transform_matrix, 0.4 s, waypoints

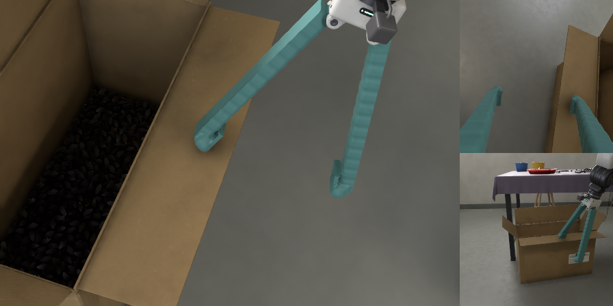R 742 378 369, 12 31 -94, 94 27 20, 190. Camera 648 826 1094, 18 -50 -85, -88 -47 9
matrix: -0.314 0.942 0.115 0.742 0.913 0.267 0.309 0.378 0.260 0.202 -0.944 0.369; gripper: 0.190

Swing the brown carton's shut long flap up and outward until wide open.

matrix: -0.314 0.943 0.111 0.740 0.913 0.268 0.308 0.377 0.261 0.198 -0.945 0.365
